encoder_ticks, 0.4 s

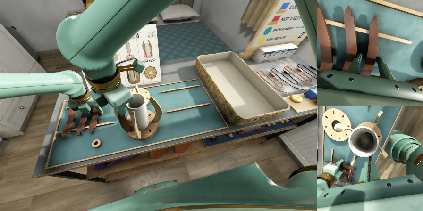R joints 139 -5 -121 102 146 -66 157, 387 54 205, 1 0 -100, -83 -56 -1, 5. L joints 104 33 -125 88 114 -67 71, 530 217 21, 0 0 -100, 0 -100 0, 46. Torso joints 279. Base. Camera 161 -16 524, 56 -13 -82, -23 -97 0
3624,1995,675,3204,3713,1302,3836,5,3233,2426,627,3051,3342,1281,2851,46,279,0,0,2048

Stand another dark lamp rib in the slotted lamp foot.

3618,1991,671,3203,3705,1309,3837,0,3231,2425,627,3049,3340,1283,2850,46,279,0,0,2048
